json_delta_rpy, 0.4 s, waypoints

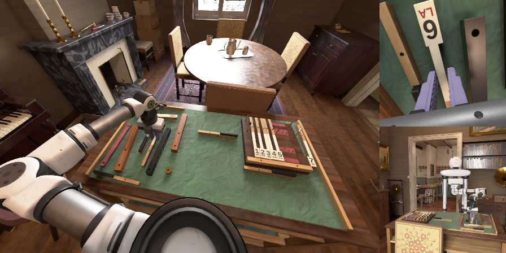R 677 163 32, 0 0 -100, -21 -98 0, 17. Base. Head -1 47. Camera 249 -1 575, 68 -1 -74, -2 -100 0

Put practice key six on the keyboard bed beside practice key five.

{"arm": {"position": {"x": 0.0, "y": -0.1, "z": 5.0}, "grip": 0.00}, "base": {"forward": -0.1, "left": 0.2, "turn_left": 0.0}, "head": {"pan": 0.1, "tilt": -0.1}}
